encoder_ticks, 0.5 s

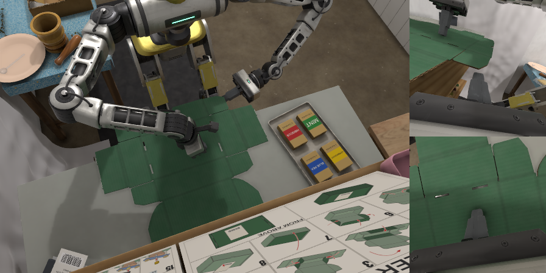R joints 95 38 -98 101 -77 65 -29, 451 -70 818, 2 37 -93, 100 -4 0, 0. L joints 42 71 -87 125 -1 24 -133, 293 73 779, 15 -98 -14, -99 -15 0, 0. Torso joints 269. Base. Camera 859 -235 1821, -39 17 -90, 37 93 1
3128,2483,928,3194,1171,2782,1723,0,2531,2858,1054,3471,2031,2325,535,0,269,0,0,2048

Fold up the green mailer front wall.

3109,2477,921,3185,1161,2768,1718,0,2609,2734,1008,3537,2003,2128,601,0,268,0,0,2048
